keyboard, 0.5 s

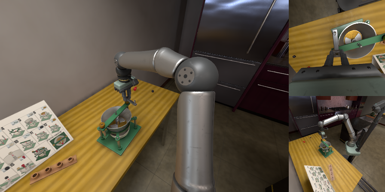R -99 449 548, 0 100 1, -67 1 -74, 21. Base. Camera 702, 0 62 78, 100 0 0

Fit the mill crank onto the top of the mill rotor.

> a54 r13 s64 q12 x21
